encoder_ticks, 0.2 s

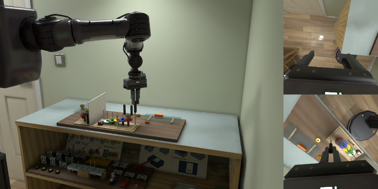R joints 105 68 -119 97 -74 3 68, 455 -396 149, 0 0 -100, -76 65 0, 13. L joints 141 57 -147 92 -78 25 115, 480 420 290, 0 0 -100, 0 -100 0, 110. Torso joints 837. Base. Camera -648 -799 497, 92 31 -25, 32 -95 0
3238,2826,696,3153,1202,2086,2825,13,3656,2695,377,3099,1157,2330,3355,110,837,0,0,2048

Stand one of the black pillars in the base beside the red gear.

3204,2815,691,3136,1238,2077,2822,0,3652,2691,378,3096,1159,2332,3355,110,837,0,0,2048
